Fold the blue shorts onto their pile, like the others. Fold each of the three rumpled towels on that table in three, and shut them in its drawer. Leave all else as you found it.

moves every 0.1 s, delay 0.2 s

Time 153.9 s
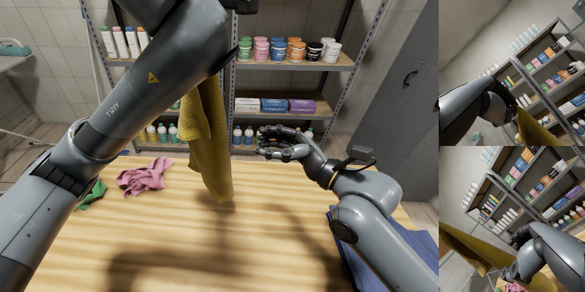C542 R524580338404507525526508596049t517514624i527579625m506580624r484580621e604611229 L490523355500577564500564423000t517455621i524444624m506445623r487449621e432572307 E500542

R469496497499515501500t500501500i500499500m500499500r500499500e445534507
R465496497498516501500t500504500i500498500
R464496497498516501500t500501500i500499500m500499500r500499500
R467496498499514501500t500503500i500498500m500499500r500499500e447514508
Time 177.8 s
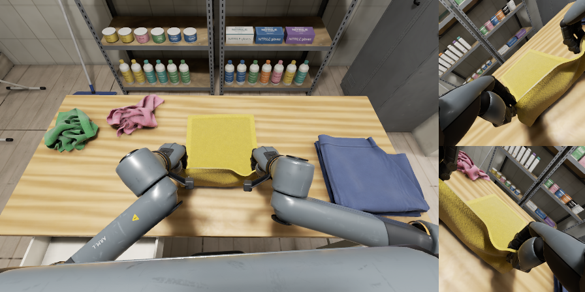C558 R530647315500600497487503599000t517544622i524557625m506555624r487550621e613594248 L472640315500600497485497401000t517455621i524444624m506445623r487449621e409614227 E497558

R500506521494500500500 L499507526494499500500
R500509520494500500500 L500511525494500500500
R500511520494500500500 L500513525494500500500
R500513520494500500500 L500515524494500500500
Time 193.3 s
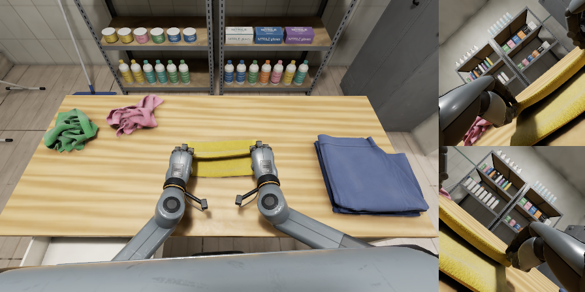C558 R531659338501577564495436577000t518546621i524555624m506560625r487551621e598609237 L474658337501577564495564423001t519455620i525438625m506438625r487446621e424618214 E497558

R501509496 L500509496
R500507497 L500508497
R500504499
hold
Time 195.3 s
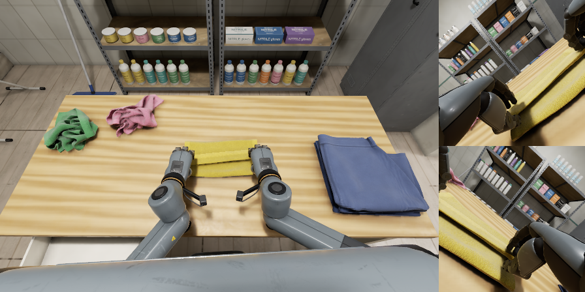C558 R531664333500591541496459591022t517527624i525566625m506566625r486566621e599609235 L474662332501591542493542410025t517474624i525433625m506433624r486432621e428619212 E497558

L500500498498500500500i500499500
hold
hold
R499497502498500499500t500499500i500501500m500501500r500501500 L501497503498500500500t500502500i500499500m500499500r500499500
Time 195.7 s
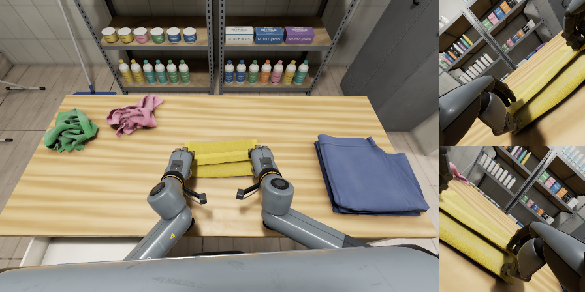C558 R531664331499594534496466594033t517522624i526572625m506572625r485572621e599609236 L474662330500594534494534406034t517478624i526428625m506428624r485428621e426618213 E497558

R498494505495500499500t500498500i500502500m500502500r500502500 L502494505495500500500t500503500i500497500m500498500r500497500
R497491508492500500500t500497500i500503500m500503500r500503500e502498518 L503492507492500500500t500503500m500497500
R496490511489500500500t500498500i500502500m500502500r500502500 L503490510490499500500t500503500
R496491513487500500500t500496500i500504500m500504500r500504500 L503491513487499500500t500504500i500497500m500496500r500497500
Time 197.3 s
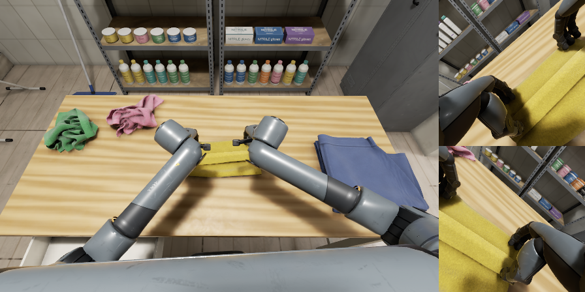C558 R529663346501599486495514599050t516514624i527580625m506580625r484580621e593608264 L476662344500599486493486401050t516486623i527420625m506420624r484420621e431621247 E497558

hold
hold
hold
R500500494 L500500494
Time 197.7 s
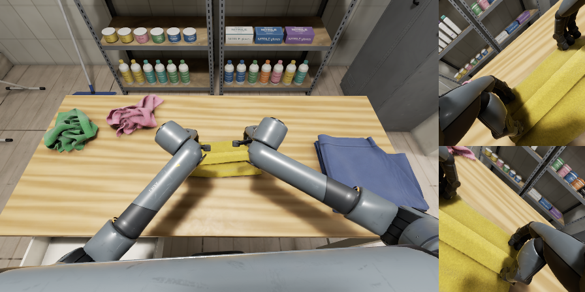C558 R529665346500599486495514599050t516513624i527580625m506580625r484580621e593608264 L476663344500599487493487401050t516486623i527420625m506420624r484420621e431621247 E497558

R500500487 L500500487
R500499484e507499491 L499500484
R500499484e507499491 L500499485
R500500484e506500490 L500499485499500500500
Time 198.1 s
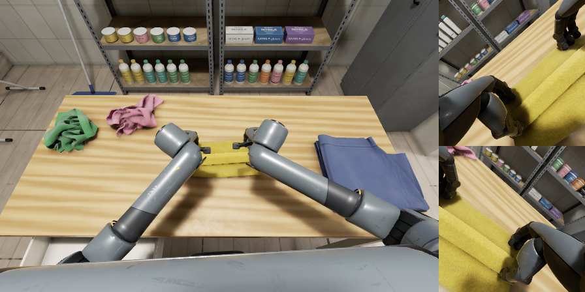C558 R529665344501599486495514599050t516513624i527580625m506580625r484580621e594608261 L476663342500599487493487401050t516486623i527420625m506420624r484420621e431621244 E497558

R500500485500501501500e505500489 L500500486
R500500485 L500500486
R500500485500500500500 L500500485
R500500485 L500499485
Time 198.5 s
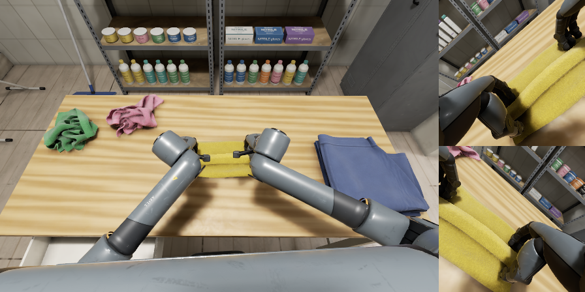C558 R529664336500599486496514599050t516513624i527580625m506580625r484580621e597608257 L476662335500599486494486401050t516486623i527420625m506420624r484420621e429622239 E497558

R499499485 L500500485
R499500484 L500500486
R500500485 L500500485
R501501485 L500499485
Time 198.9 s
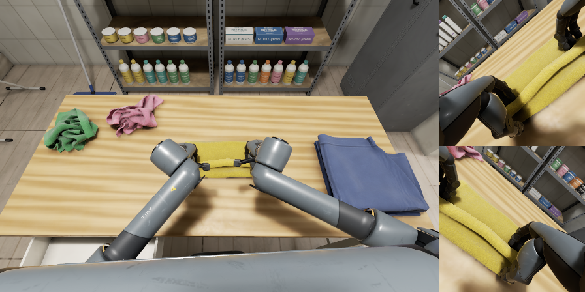C558 R529664330500599486496514599050t516513624i527580625m506580625r484580621e598608253 L476662328500599486494486401050t516486623i527420625m506420624r484420621e428622233 E497558

R500500485 L500499485
R500500484 L500500485
R500499486 L500500487
R500500491 L500500492
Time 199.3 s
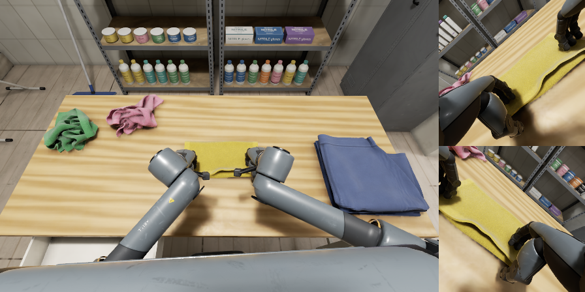C558 R529664323500599486496514599050t516513624i527580625m506580625r484580621e600607248 L476662322500599486494486401050t516486623i527420625m506420624r484420621e427621227 E497558

hold
hold
hold
hold
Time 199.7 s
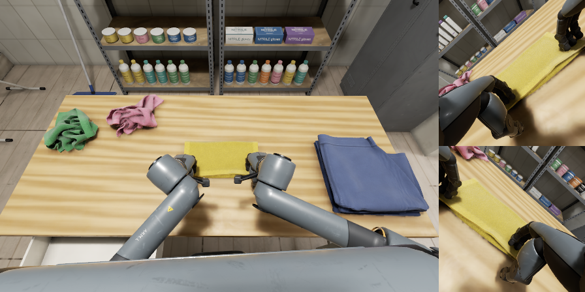C558 R528664319500599486496514599050t516513624i527580625m506580625r484580621e601607245 L476662318500599486494486401050t516486623i527420625m506420624r484420621e427621224 E497558

R500497500501500500500t500499500i500501500m500501500r500501500 L500498500500499500500t500501500i500499500m500499500r500499500
R500494501502500500500t500498500i500502500m500502500r500502500 L500495501501499500500t500503500i500498500m500498500r500497500
R500492502503500500500t500497500i500503500m500503500r500503500 L501491503503500500500i500497500m500497500
R499491504503500500500m500502500 L501490506504500500500
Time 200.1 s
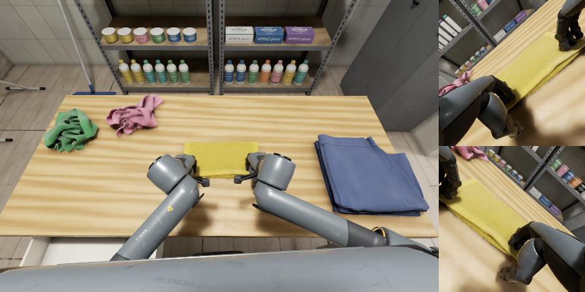C558 R528664319500599487496513599050t516513624i527580625m506580625r484580621e601607245 L476662318500599486494486401050t516486623i527420625m506420624r484420621e427621224 E497558

R499493508504500500500t500495500i500505500m500505500r500505500 L500494510504500499500t501504500i500496500m500496500r500496500
R499496512504500500500t500498500i500502500m500502500r500502500e500499507 L500497513503500499500t501502500i500498500m500498500r500498500
R500499517503500500500t500494500i501506500m500506500r499506500 L500499518503500500500t500506500i501494500m500494500r499494500
R500500522503500500500t501498500i500502500m500502500r500502500 L501500523503500500500t500502500i500498500m500498500r500498500
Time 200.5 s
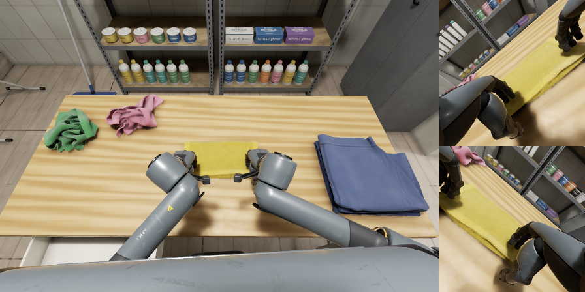C558 R528660321500600492496508600056t516510624i527583625m506583625r484583621e601607245 L476659321500600491494491401056t516489624i527417625m506417624r484417621e427621225 E497558

R500500525503500500500t501493500i501507500m500507500r499507500 L500501525503500500500t500507500i501493500m500493500r499493500
R500500525503500500500t500497500i500502500m500502500r500502500 L500500524504500500500t500502500i500498500m500498500r500498500
R500500522503500500500t500493500i501507500m500507500r499507500 L500500521504500500500t500507500i501493500m500493500r499493500
R500501518503500500500t500497500i500502500m500503500r500503500 L500501518503500500500t500502500i500498500m500498500r500498500
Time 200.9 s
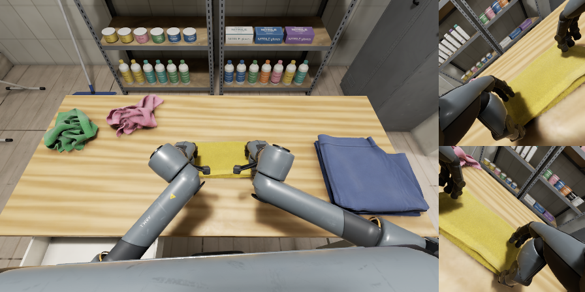C558 R528660330500600496496504600066t517506624i527588625m506588625r484588621e599607250 L476659330500600495494495400065t517494624i527412625m506412624r484412621e428622231 E497558

R500506512t500495500i500505500m500505500r500505500 L499506512t500506500i500495500m500495500r500495500
R500512508 L500512507501500500500t500503500i500498500m500498500r500498500
R500513505501500500500 L500514504t500503500i500497500m500497500r500497500
R500511502r500501500 L500512502
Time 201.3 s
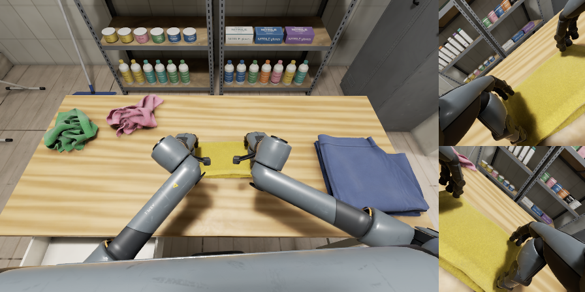C558 R528661338500600499496501600077t517500624i528593625m506594625r483594621e597608254 L476660338500600499494499400076t517499624i528407625m506407624r483407621e429622236 E497558

R500507500
L500502500
hold
hold
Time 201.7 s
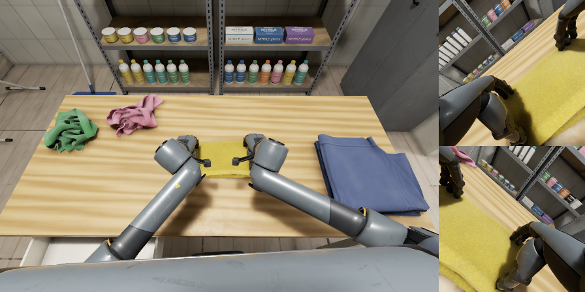C558 R528666340500600500496500600081t517498624i528595625m506596625r483596621e596609254 L476664340500600500494500400081t517502624i528404625m506404624r483404621e430622237 E497558

hold
R500502500 L500501500
L500502500
R500503500 L500503499
Rm500501500 L500504500
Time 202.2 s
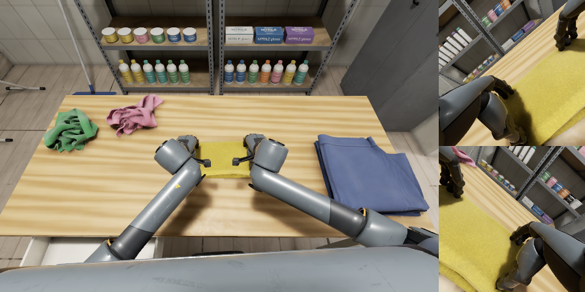C558 R528666340500600500496500600082t517498624i528596625m506596625r483596621e596609254 L476665340500600500494500400081t517502624i528404625m506404624r483404621e430622237 E497558

R500502500 L500504500m500499500
R500502500t500502500i500498500m500498500r500498500 Lt500497500i500503500m500503500r500502500
R500503500t500504501m500499500r500495500 L500503500t500495500m500502500r501506500
Rt500515501i499492501m500496500 Lt501487501i499507501m500504500
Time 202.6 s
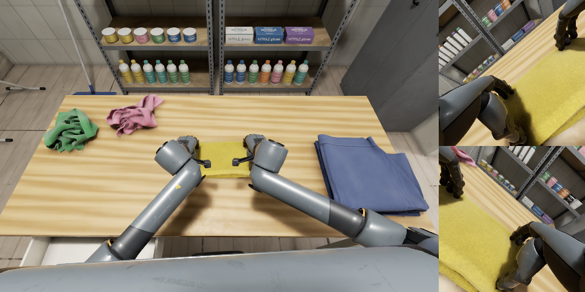C558 R528667340500600501496499600082t517498624i528596625m506596625r483596621e596609254 L476665340500600500494500400081t517502624i528404625m506404624r483404621e430622237 E497558

R500503500t501525500i499487501m500493500r500496500 L500503500t501479500i499512501m500507500r501506500
Rt501524500i499487501m500493500 L500504499t501484500i499510500r500504500
Rt501516499i499490500m500493500r500496500 Lt500493500i500506500r500505500
Rt501507498i499492499m500492499r501492500 L499504500t500499500i500504500m500505501r501506500
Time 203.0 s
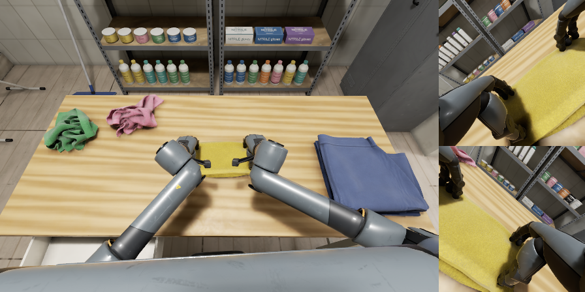C558 R528667340500600501496499600073t516504625i528592625m506594625r483591621e595610254 L476665340500600500494500400072t517496624i528407625m506406624r483409621e430622237 E497558

Ri499492498m500490499r501487500 L499504500t500503500i500502500m500503500r500503500
Rt500500499m500491500r501488500 Lt500507500i500499500m500500501r500499500
R501503500t500499500r501490500 Lt500510499i500497499m500498500r500495500
R501503500t500498500i500498500m500496500 Li500496499
